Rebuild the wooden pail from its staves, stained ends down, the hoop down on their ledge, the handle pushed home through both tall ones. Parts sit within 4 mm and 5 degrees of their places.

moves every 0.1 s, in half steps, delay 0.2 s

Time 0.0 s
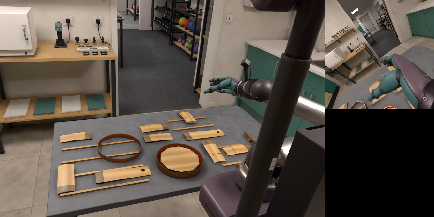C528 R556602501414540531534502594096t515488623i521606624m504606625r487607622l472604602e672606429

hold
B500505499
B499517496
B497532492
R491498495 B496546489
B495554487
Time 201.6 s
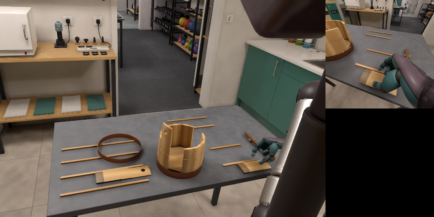C528 R613669472445582485470498595022t515521625i515572626m506543574r490540566l479539560e609569408

hold
hold
hold
hold
hold
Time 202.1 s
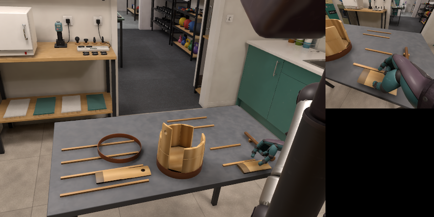C528 R613670472445582485471497596022t515521625i515572626m506543574r490540566l479539560e609569409

R499496498
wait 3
R499512498
R497524497498500500500
R497530497
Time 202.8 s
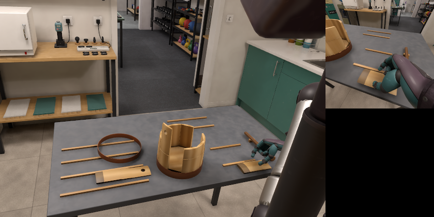C528 R613670472445582485471497596022t515521625i515572626m506543574r490540566l479539560e609569409

R497528497
hold
R499510498500502500500
hold
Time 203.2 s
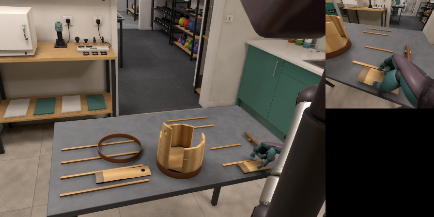C528 R613675472445582485471498596022t515521625i515572626m506543574r490540566l479539560e610572410

hold
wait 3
R499502498
hold
hold
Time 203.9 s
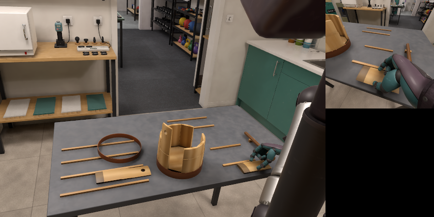C528 R613676472444582485472498596022t515521625i515572626m506543574r490540566l479539560e610572410

R499502498
R499502496
R502502490
R505502481
R507502473
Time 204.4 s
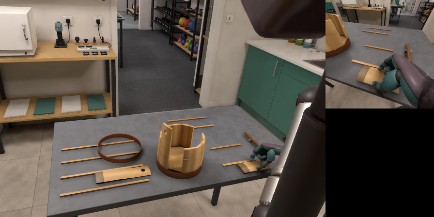C528 R613676472445582485471498596021t516521625i515572626m506543574r490540566l479539560e610572410

R508502469
hold
Ri499498499
R500502492
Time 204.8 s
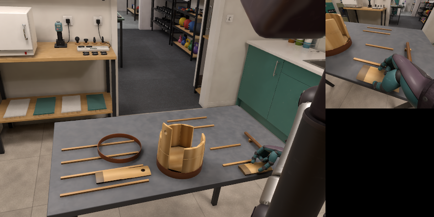C528 R614676468444582485472498596022t515521625i516574626m506543574r490540566l479539560e611571409

Ri499497499
hold
hold
R490478489498508500500
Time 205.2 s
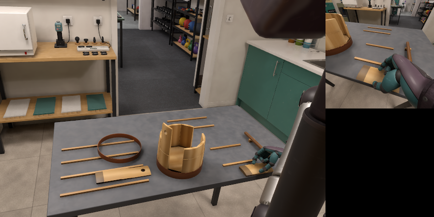C528 R614676468444582485472498596022t515521625i515573625m506543574r490540566l479539560e612571409

R480460481494520499500
R464446470492532498500i500499500
R452448463490540498500i500500501
R445454457488544497500i500501501
